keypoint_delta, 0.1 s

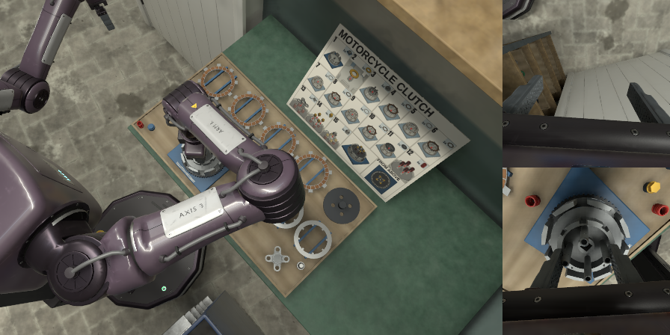R -128 961 310, 0 100 0, -4 0 -100, 58. L -428 930 731, 0 100 0, -39 0 92, 110. Base. Camera 1056, 1 97 26, 100 -1 0

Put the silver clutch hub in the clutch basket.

R500510500500501489501501509 L500500500 B500500500
